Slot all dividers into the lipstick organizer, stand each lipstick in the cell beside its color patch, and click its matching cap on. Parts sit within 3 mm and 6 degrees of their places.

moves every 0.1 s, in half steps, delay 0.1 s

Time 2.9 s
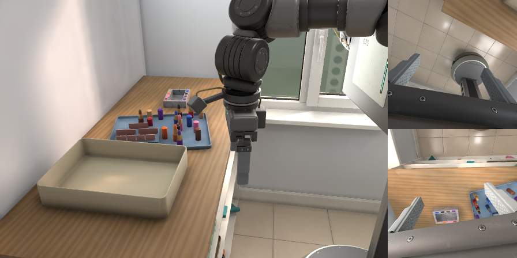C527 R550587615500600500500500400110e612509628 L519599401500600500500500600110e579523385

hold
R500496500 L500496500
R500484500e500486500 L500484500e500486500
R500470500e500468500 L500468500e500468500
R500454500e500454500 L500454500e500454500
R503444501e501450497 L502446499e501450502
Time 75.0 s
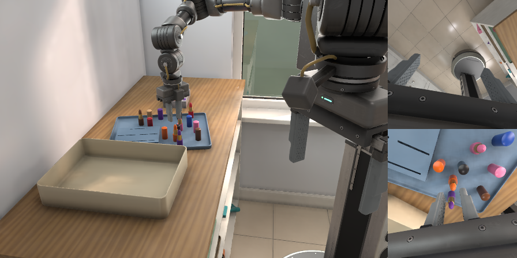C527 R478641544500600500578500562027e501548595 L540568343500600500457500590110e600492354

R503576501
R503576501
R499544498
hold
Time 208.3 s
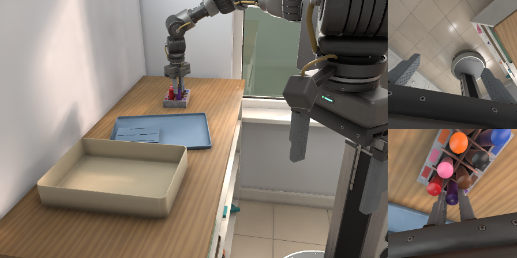C527 R478648629500600500578500562021e530547624 L540568343500600500457500590110e600492354

hold
R501500502500500500510
R501500502500500500509
hold
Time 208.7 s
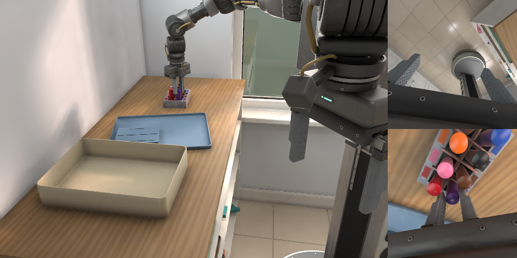C527 R478648629500600500578500562031e531547624 L540568343500600500457500590110e600492354

hold
R500492500
R500480500
R500458500
R501434497
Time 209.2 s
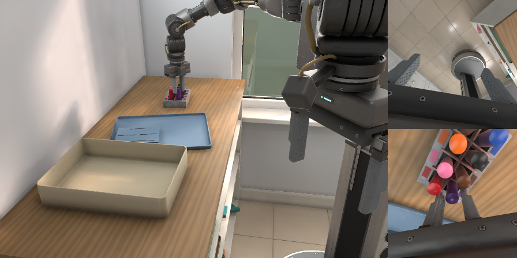C527 R478646629500600500578500562030e532546625 L539568343500600500457500590110e600492354

R506418508
R516412528
R528424553500500500500
R536442574
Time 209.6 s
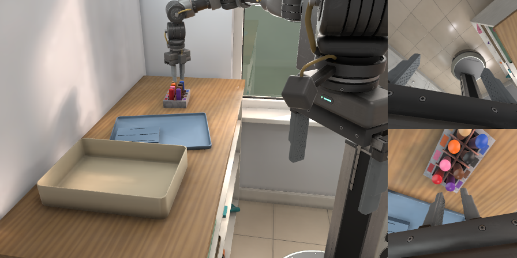C527 R481628634499600500578500562030e539544629 L540568343500600500457500590110e600492354

R537462575
R529476559
R517486534
hold
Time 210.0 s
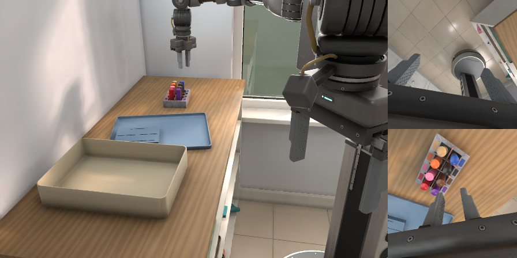C527 R486623645499600499578501562030e543543631 L540568343500600500457500590110e600492354

hold
hold
hold
hold
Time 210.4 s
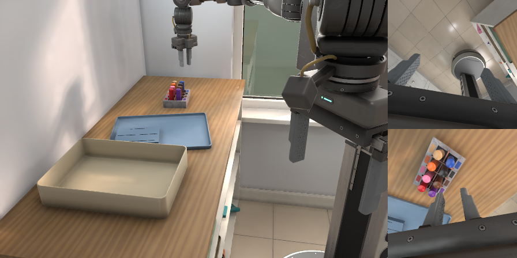C527 R487622646500600500578500562030e543543631 L540568343500600500457500590110e600492354

hold
R500500500e503492501
hold
R503500501
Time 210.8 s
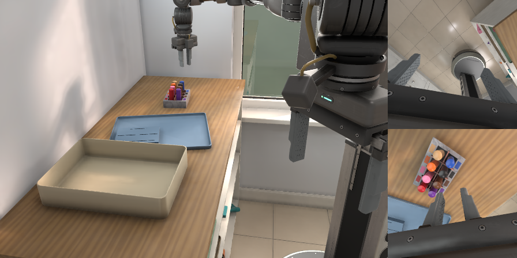C527 R487622646500600500578500562030e543542631 L539568343500600500457500590110e600492354

hold
hold
hold
hold
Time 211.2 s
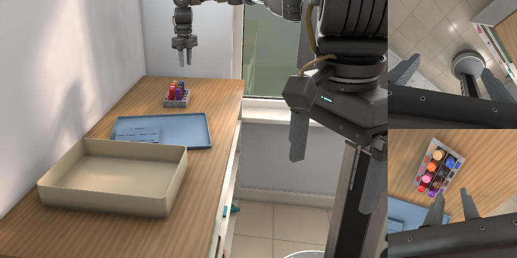C527 R487622646500600500578500562030e544542631 L540568343500600500457500590110e600492354

hold
hold
hold
hold
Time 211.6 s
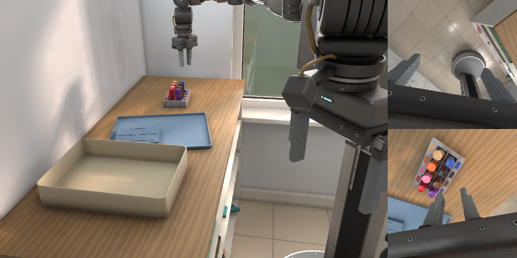C527 R487622646500600500578500562030e544542631 L540568343500600500457500590110e600492354

done
